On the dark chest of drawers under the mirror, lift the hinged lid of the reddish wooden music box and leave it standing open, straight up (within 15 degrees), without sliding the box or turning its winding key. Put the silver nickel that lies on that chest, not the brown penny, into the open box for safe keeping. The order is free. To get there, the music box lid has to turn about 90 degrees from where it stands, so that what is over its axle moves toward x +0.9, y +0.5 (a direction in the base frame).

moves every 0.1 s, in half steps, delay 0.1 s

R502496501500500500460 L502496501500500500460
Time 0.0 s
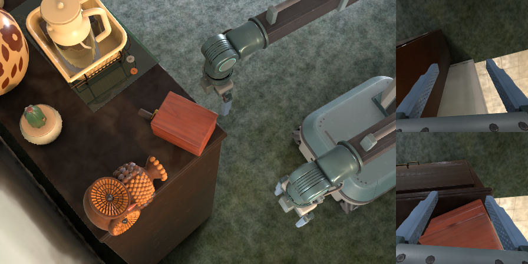C570 R513815386500600500551500414080e534752399 L556815313500600501551500414080e577752326

R500496504497498501460 L494496504498500504460
R498496510493494506460 L481496509496502509460
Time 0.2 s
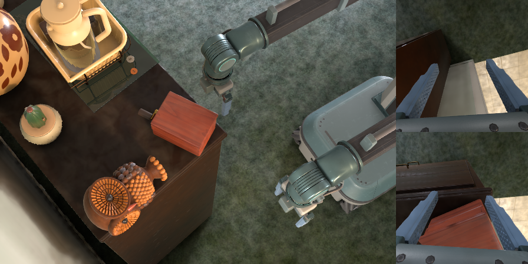C570 R513815386500600500551500414080e534752399 L556815313500600501551500414080e577752326

R495494515489488510500 L463494518492504516460
R490492522485484513460 L446490526490506526460
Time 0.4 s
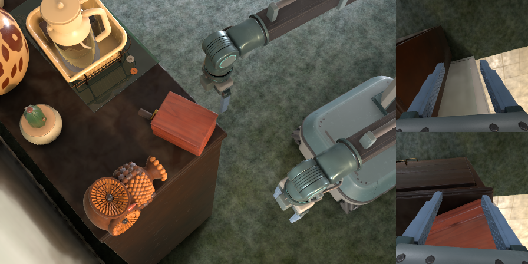C570 R512815388498600497554498416059e535752402 L553815314496600498550501413052e577752328

R487490523482480516460 L435484529487506532460
R488486521479480517463 L432480532487508532467
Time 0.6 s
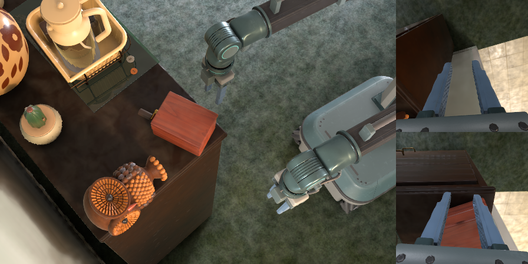C570 R511814390493599490559496420030e537752407 L546814317485599495548502412026e577752332

R489484519479480517500 L432476532487508532500
R488482516479478517500 L431470534487506533500
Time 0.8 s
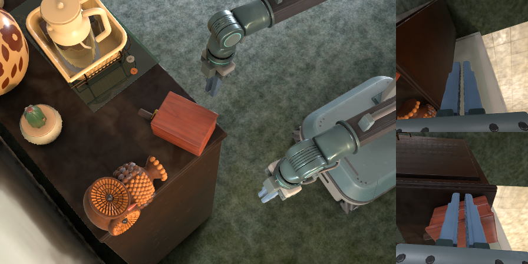C570 R509813392488598482566494425001e539752413 L539812320474596490545503411000e577752337

R489478515479478517500 L435466536487506533500
R490476513479480517500 L437462537485508533500
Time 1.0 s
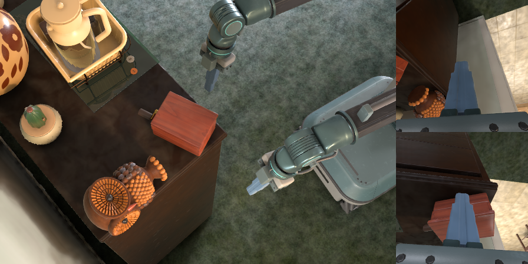C570 R508812394484595473572492431000e540752420 L531809324462591486542504410000e577752342

R490474511479480517500 L438458537485508533500
R492472507479480517500 L441454541487506533500
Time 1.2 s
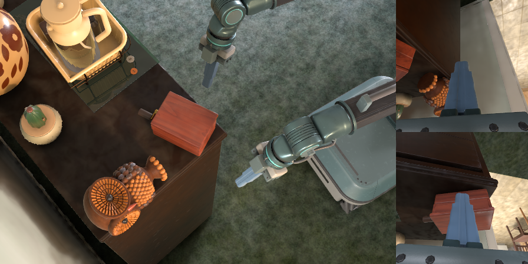C570 R506809395481591464578492438000e541752426 L524806328451585482539504408000e577752348

R492468507479480517500 L443450542487506532500
R493466506479478517500 L446446545487508532500
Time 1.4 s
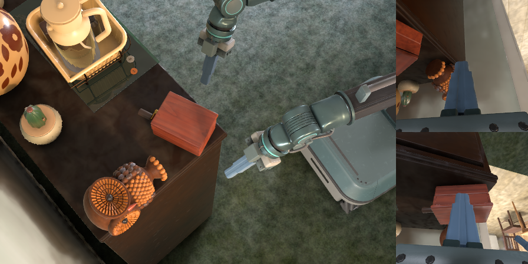C570 R505807396479587455583492445000e542752431 L517801332441578480537504407000e577752353

R493464506479478517500 L448442544487508533500
R496464503479480517500 L451438548487508533500
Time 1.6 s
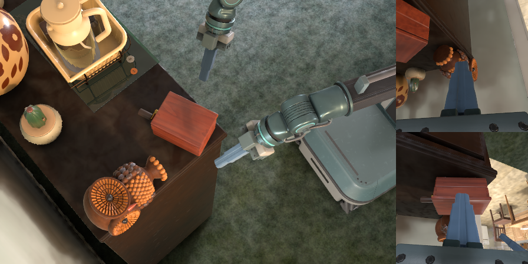C570 R504803396477582447588493453000e542752436 L511796337431569478533503406000e577752359

R498462504479480517500 L457436550487508532500
R498460504479480517500 L461434550487506532500
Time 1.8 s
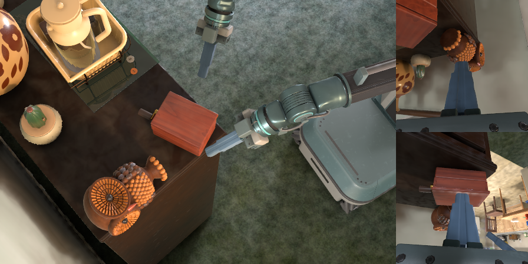C570 R504800396477576439591495460000e542752441 L505789342423559477530502405000e577752364

R499464502482482514500 L469442543489506528500
R500474500489488510500 L478454532493504521500
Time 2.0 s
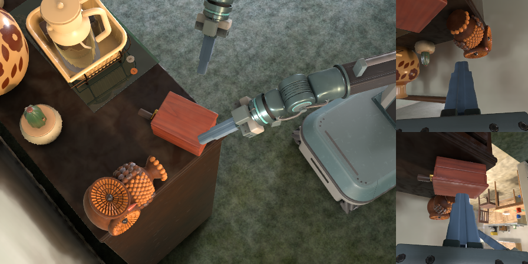C570 R503796397477570432594498467000e542752445 L501783348416549476528501404000e577752369

R502482501493494506500 L489472519494502513500
L498486508
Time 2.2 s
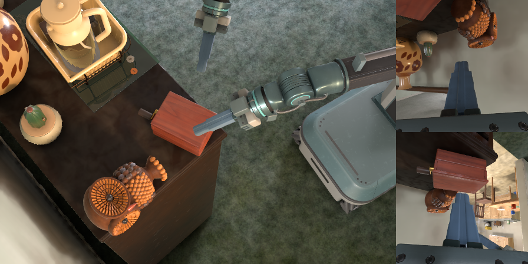C570 R503794397478566429596500471000e541752448 L498779350413543476527500404000e577752372

hold
R503496499
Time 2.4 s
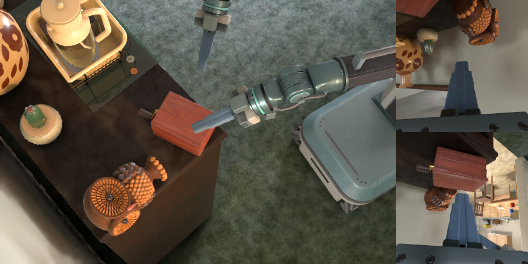C570 R503793397478566428596500471000e541752448 L498778351413542475527500404000e577752373

hold
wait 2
R505496498 L505496498
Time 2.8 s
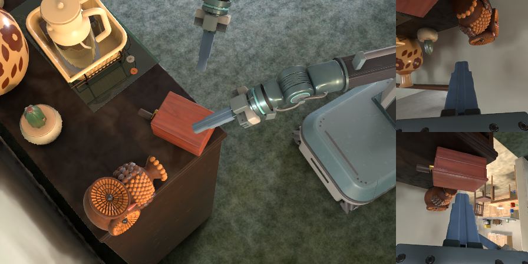C570 R503793397478566428596500471000e541752448 L498779351413542476527500404000e577752373

R505496498500498500500 L507496499
hold
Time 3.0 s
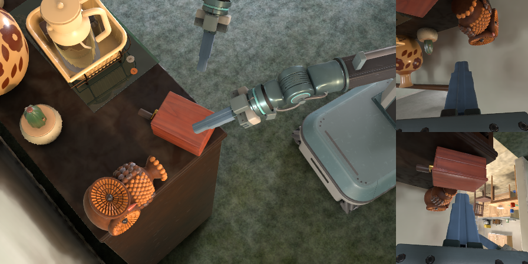C570 R503793397478566428596500471000e541752448 L499779351413542475527500404000e577752373

hold
L502496501
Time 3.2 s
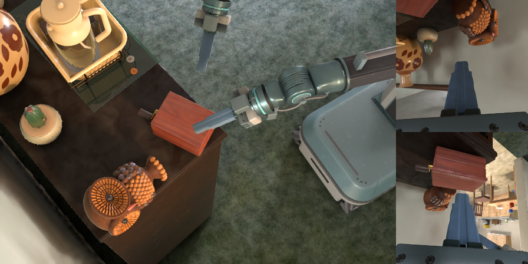C570 R503793397479566428596500472000e541752448 L499778351413542475527500404000e578752373

hold
R504502502e502506501 L502502501e499506497
R504514502e502520501 L503516499e499520497
R503532499e501534498 L503532499e499534497
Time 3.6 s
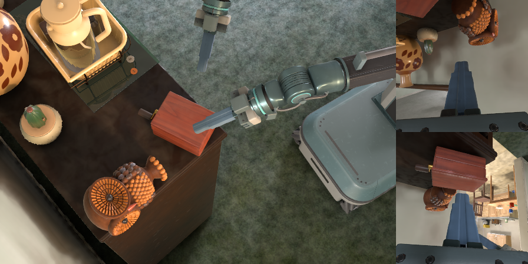C570 R503794397479566428596500472000e541752448 L499779351413542476527500404000e578752373

R503546499e500542496 L503544499e499542497
R503554499e499544493 L502554501e496544498
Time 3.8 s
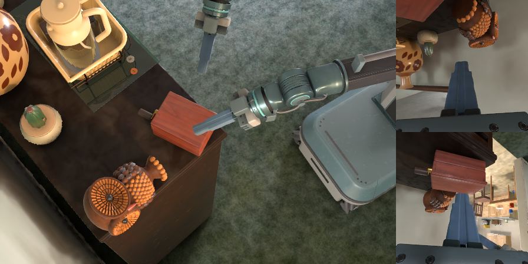C570 R503797397479566428596500472000e541756448 L499782351413542476527500404000e578756373

R504550500e500544496 L504550502e496544498
R504548502e499544497 L504546502e499544497
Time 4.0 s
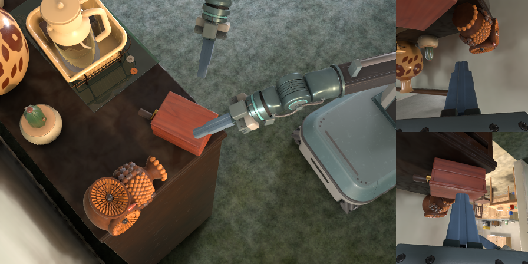C570 R503803397479567429596500472000e541761448 L499788351413543476527500404000e577761373

R502546501e498544499 L504544500500500504500e499544497
R502544501e498544499 L503544499e499544497
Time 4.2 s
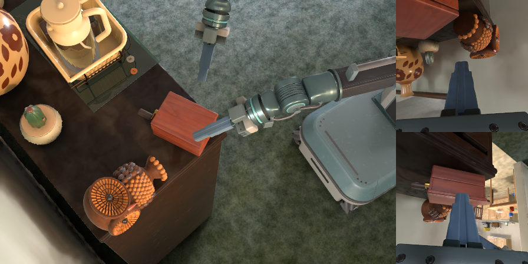C570 R503808397479567429596500472000e541766448 L499794351413543476527500404000e577766373

R503540499e502544501 L503540499e499544497
R503530499e503540504 L502530501e502540501
